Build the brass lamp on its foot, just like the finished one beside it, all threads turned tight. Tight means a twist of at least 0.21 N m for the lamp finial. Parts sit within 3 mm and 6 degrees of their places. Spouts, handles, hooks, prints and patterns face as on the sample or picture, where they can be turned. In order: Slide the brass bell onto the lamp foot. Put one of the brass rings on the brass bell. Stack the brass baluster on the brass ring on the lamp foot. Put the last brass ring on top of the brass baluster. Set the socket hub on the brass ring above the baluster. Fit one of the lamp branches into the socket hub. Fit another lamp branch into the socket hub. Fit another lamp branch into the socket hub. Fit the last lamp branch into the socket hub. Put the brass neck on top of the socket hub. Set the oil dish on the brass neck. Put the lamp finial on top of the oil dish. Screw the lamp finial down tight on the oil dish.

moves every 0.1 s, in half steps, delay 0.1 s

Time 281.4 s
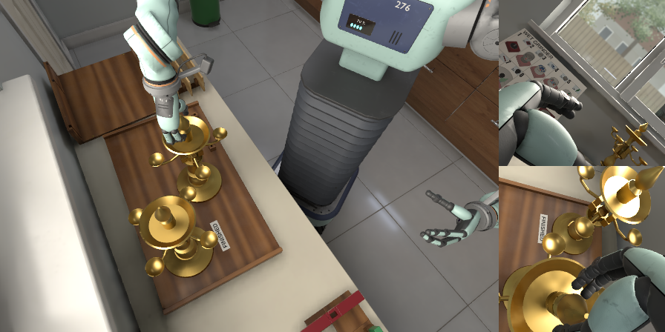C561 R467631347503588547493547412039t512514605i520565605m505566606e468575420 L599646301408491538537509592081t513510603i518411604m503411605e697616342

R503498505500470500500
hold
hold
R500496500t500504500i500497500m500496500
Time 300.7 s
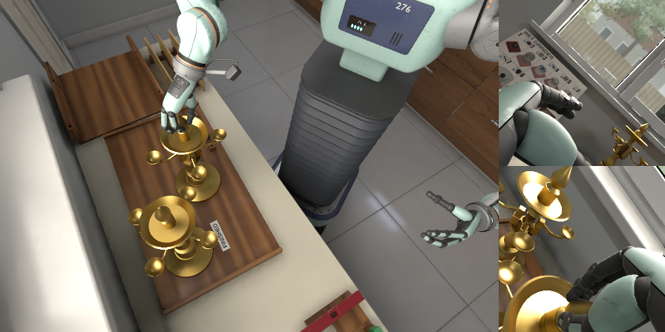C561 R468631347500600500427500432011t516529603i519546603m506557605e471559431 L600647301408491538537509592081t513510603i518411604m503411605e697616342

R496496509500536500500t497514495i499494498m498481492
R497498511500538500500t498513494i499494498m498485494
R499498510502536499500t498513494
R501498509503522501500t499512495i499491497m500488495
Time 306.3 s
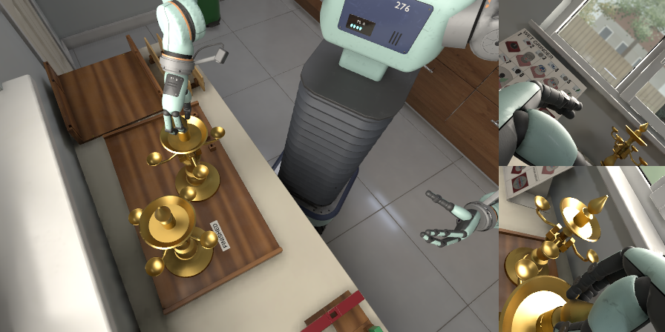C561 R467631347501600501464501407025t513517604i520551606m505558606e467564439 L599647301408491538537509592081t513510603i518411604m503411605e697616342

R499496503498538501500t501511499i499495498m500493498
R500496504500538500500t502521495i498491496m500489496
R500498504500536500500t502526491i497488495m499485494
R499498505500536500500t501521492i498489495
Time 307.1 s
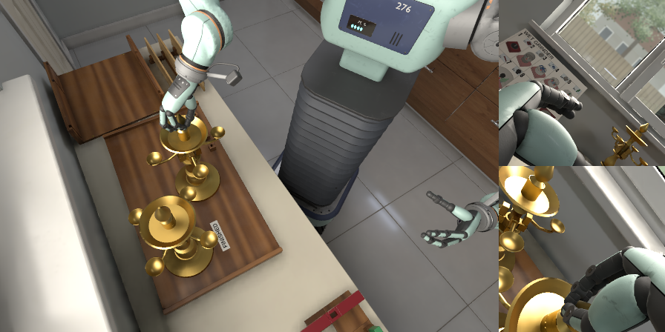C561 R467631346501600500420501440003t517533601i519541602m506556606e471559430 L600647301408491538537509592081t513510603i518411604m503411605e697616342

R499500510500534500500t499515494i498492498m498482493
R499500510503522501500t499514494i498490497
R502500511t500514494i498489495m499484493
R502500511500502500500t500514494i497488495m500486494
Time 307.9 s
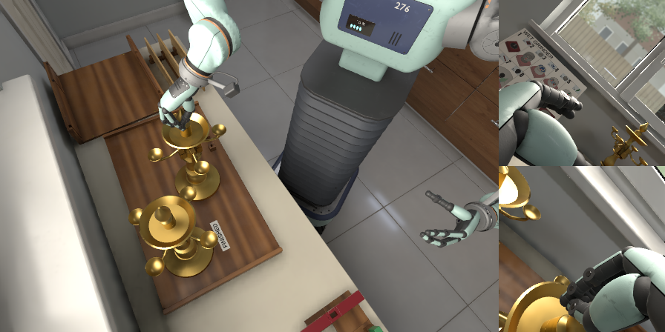C561 R467631347500600500408500460000t515540600i522540604m506546604e475555424 L599647301408491538537509592081t513510603i518411604m503411605e697616342

Ri494489495
Rt501512494i494488495m498487494
Rt502513494i496485493
Rt502512494m498489494
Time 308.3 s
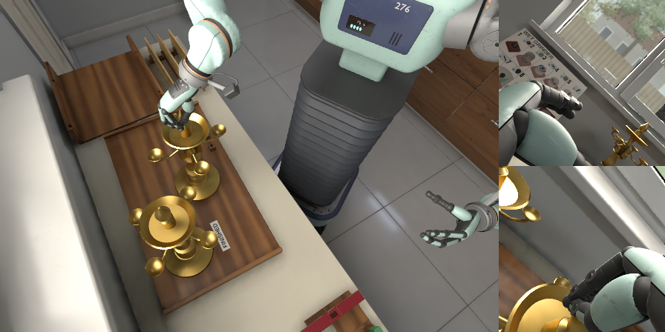C561 R466631346499600500408499460000t512541600i520539605m503545605e475555424 L599647301408491538537509592081t513510603i518411604m503411605e697616342

Rt502499500i499499499m503497497
Rt502482505i502515503m503512501
Rt500472505i502524503m503516501
Ri502522502m501519500
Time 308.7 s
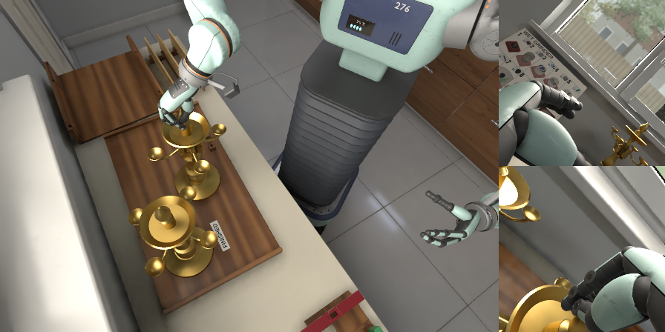C561 R466630346499600500408499460000t513541599i520542605m504550605e475555424 L599647301408491538537509592081t513510603i518411604m503411605e697616342

Rt496471504i501516500m501514500
Rt496480501i499508500
Rt499494500i498504499m500501500
Rt500502500m500498500
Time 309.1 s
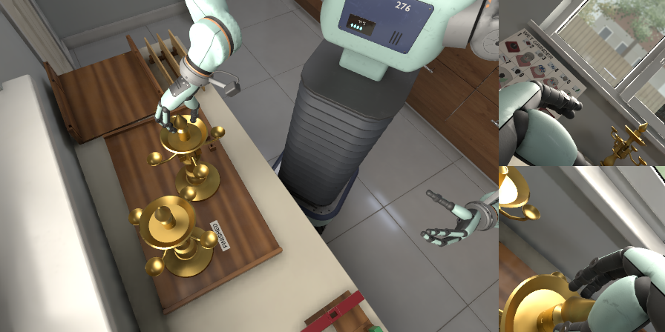C561 R467630348500600500408500460041t512511604i521563606m505566605e475556424 L599646301408491538537509592081t513510603i518411604m503411605e697616342

Rt501505500
hold
hold
hold
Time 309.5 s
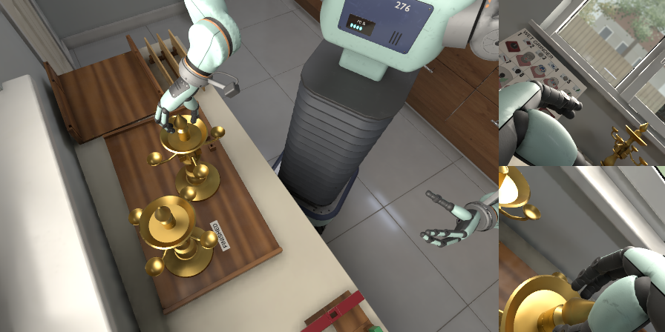C561 R467631347500600500408500460037t513515604i520564605m505564605e475556424 L599647301408491538537509592081t513510603i518411604m503411605e697616342

hold
hold
R502500503501482497500
R503500505501462497500
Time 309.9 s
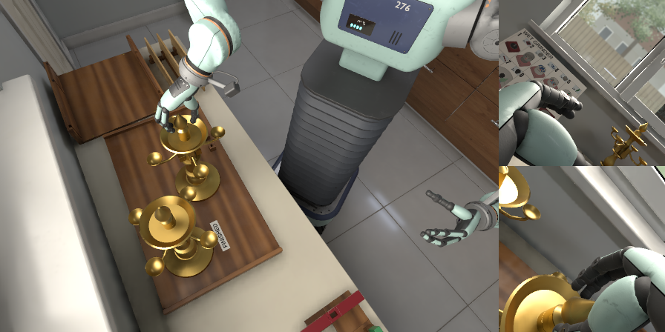C561 R467631347500600500409500458036t513515604i520564605m505564605e475556424 L599646301408491538537509592081t513510603i518411604m503411605e697616342

R501500506500440500500
R500498504500424500500
R499498505499416498500
R498498504499416498500
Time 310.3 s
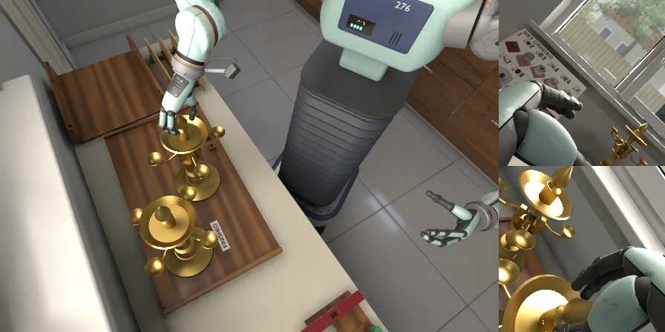C561 R467631347500600502439501420036t513515604i520564605m505564605e470560433 L599646301408491538537509592081t513510603i518411604m503411605e697616342

R499498503497432499500
R500496500497452499500e492516514
R502496499497474499500
hold
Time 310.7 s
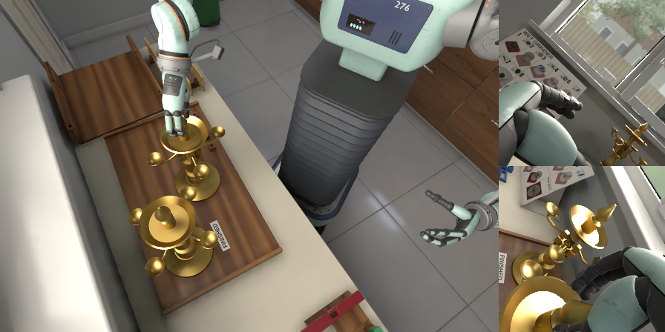C561 R467631347500600500481500402036t513515604i520564605m505564605e466566441 L599646301408491538537509592081t513510603i518411604m503411605e697616342

hold
hold
R500496504t500504500i500495500m500496500
R500496504502500499500
Rt500504500m500496500
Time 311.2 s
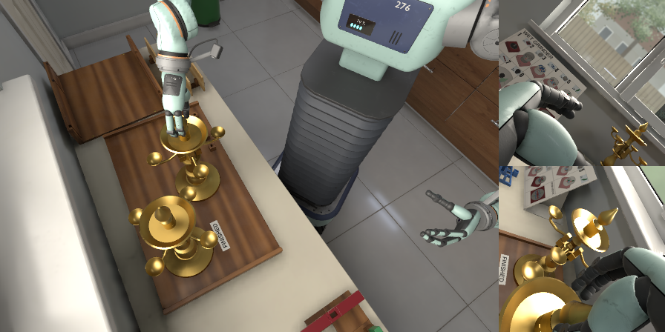C561 R467631347500600500482500402035t513515604i520563605m505563605e466566441 L599646301408491538537509592081t513510603i518411604m503411605e697616342

Rt500501500i500496500m500496500
Rt500499500i500496500m500496500
R501498502501502502500i500496500m500496500
R500498504501514502500t500499500i500495500m500496500
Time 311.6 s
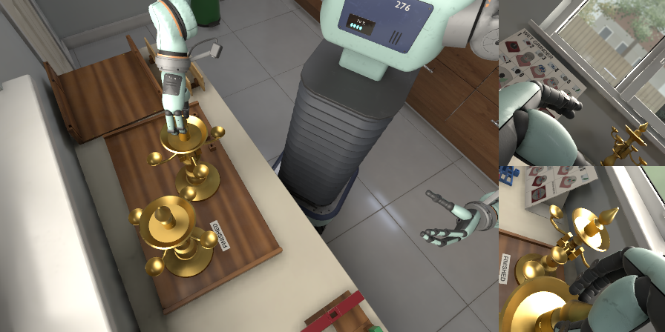C561 R467631348501600501482501402028t513517604i520557605m505558605e466566441 L599646301408491538537509592081t513510603i518411604m503411605e697616342

R500498504500528500500i500496500m500495500
R502498503500536500500i500495500m500501500
R499498503498538501500i500495500m500500499
R499498503498536501500i500495500m500500499e509484480
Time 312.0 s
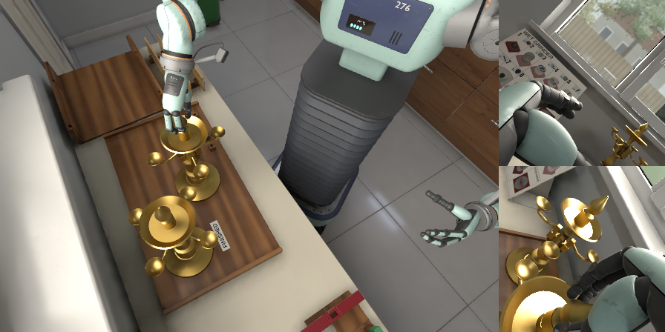C561 R467631347500600501461501408025t513516604i520551605m506557606e467563439 L599647301408491538537509592081t513510603i518411604m503411605e697616342

R500496504500536500500i500495500
R500496504500536500500t501510498i499496498m500495498
R500498504500538500500t502521495i498492496m499489496
R499498505501538502500t502527491i497488494m499485494
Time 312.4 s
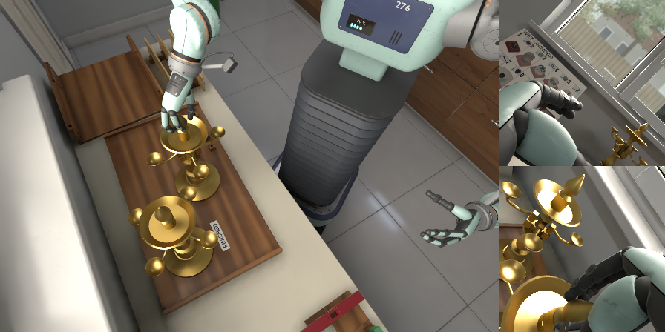C561 R467631347501600500437501422020t513521604i520548605m506558605e469560434 L599647301408491538537509592081t513510603i518411604m503411605e697616342

R497496507501536502500t502521493
R496496509500536500500i498489496m499483494
R497498511500538500500t498513495m499482493
R497498511500538500500t499513495m499484494
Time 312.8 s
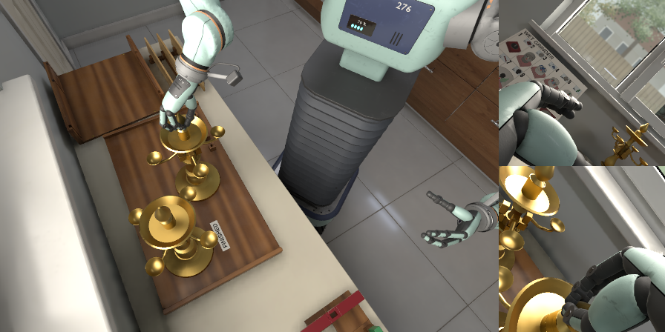C561 R467631347500600500418500442003t517534601i518542603m506556605e472558428 L600647301408491538537509592081t513510603i518411604m503411605e697616342

R499498510500534500500t499514495i499492497m498484494e522482466
R501498509500522500500t499514494i498491496m498485494e516488476
Rt499514494i498490496m498485494
Ri497488495m499486494
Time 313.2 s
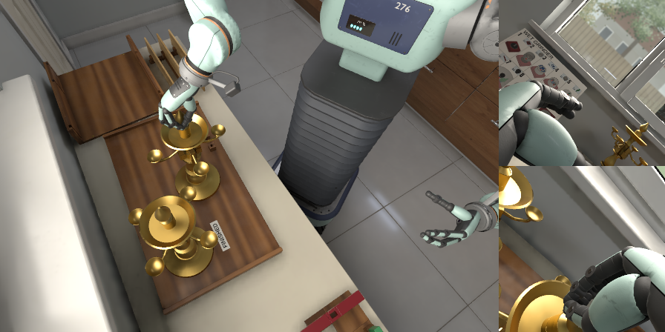C561 R467631347500600500409500459000t516536601i519543604m505552605e475555424 L599647301408491538537509592081t513510603i518411604m503411605e697616342

R500500512502500499500t500513494
Rt500513494i496488495m499486494
Rt500514494m499486494
Ri495488495m499486494
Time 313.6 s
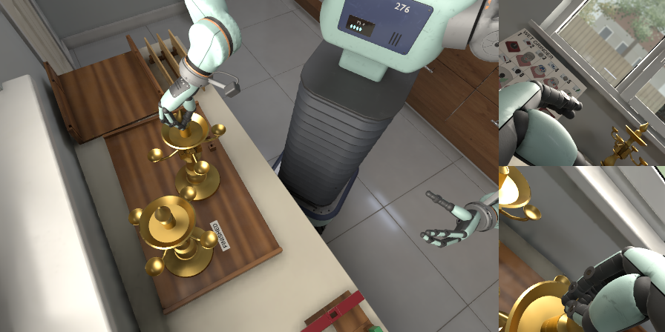C561 R467630347500600500409500460000t516537600i521541604m505550605e475555424 L599647301408491538537509592081t513510603i518411604m503411605e697616342

R500496504500500500500i495487495
Rt501513493m499487494
Rt501514493i494487494
Rt501515493i494487494m500486494
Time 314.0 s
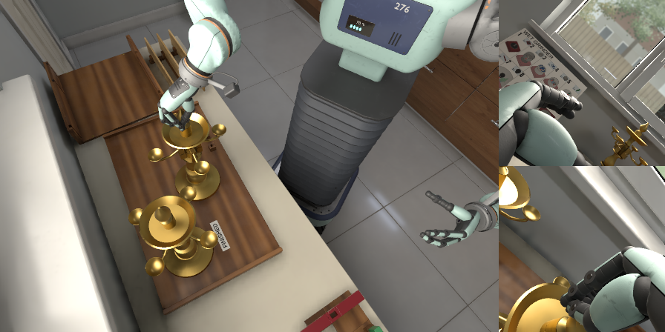C561 R466630346499600500408500460000t514539600i521539605m503547604e475555424 L599647301408491538537509592081t513510603i518411604m503411605e697616342

Ri495490495
Rt503508496i496493496m502490495
Rt502496501i501505501m502500498
Rt500479504i504521504m501513500
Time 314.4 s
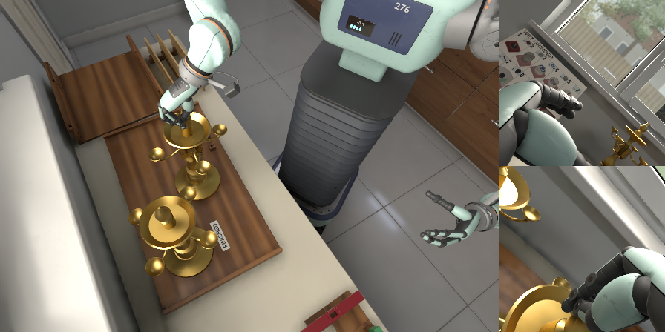C561 R467630347499600500408499460000t512543599i519537604m505546605e475555424 L599647301408491538537509592081t513510603i518411604m503411605e697616342

Rt499472505i502523503m500516500
Rt499469506i502520502m500516500
Rt496467505i500512499m500509500
Rt496477501i499506499m500503500
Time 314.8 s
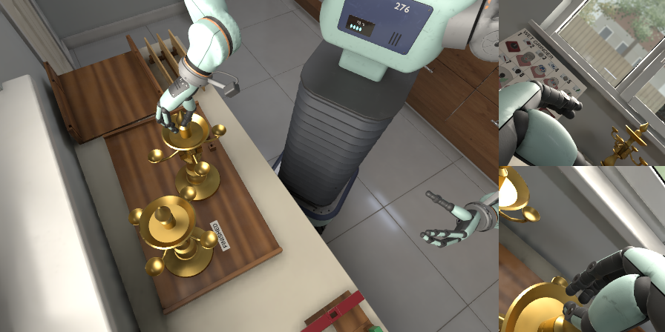C561 R467630347499600500408500460028t514521604i522559607m505563605e475555424 L599647301408491538537509592081t513510603i518411604m503411605e697616342

Rt499494500
Rt501504500i498501499
hold
hold
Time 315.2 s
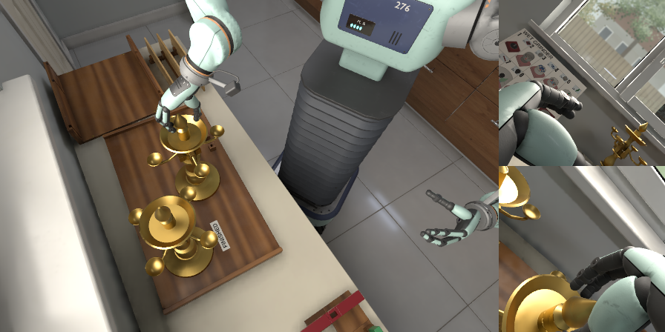C561 R467630347500600501408500460042t512510604i521563606m505564605e475555424 L599646301408491538537509592081t513510603i518411604m503411605e697616342

hold
hold
hold
hold
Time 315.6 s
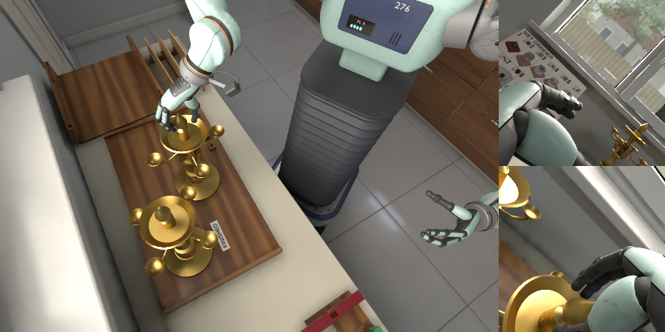C561 R467630347500600501408500460037t513514604i520563605m505564605e475555424 L599646301408491538537509592081t513510603i518411604m503411605e697616342

hold
R500500504500482500500
R501502506502462499500
R500500507501440497500
R499498505499422498500
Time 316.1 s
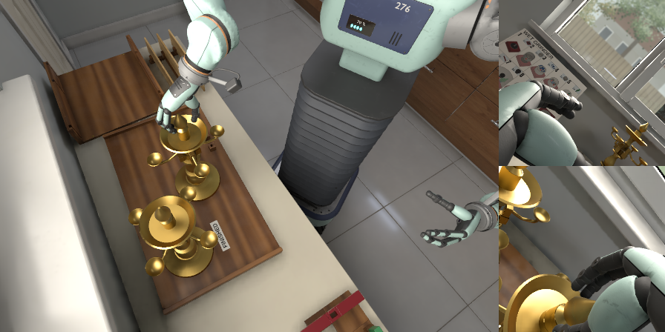C561 R467631347500600501415501447037t513514604i520563605m505564605e473557427 L599647301408491538537509592081t513510603i518411604m503411605e697616342

R500498504497416499500
R499498503499418498500
R498496501499432498500
R500496500497450499500
